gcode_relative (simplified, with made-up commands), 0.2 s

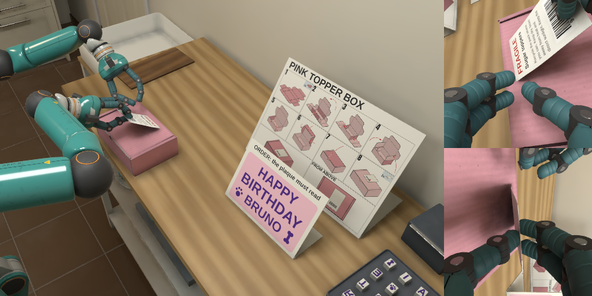R 535 -21 139, 84 1 -54, 54 5 84, 0, tips 0 -5 145, 12 7 146, -12 8 146. L 601 55 123, 17 -72 -67, -93 11 -36, 6, tips 0 12 146, 12 -11 147, -12 -11 147. Base. Camera 239 -945 912, 40 60 -69, 83 -56 0

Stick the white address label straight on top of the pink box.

T1 G91 G1 X-7.9 Y-0.8 Z-15.3 A0.1 B-1.3 C0.0 S0.0
T2 G91 G1 X-0.6 Y-25.7 Z-1.9 A0.0 B0.0 C0.0 S6.2
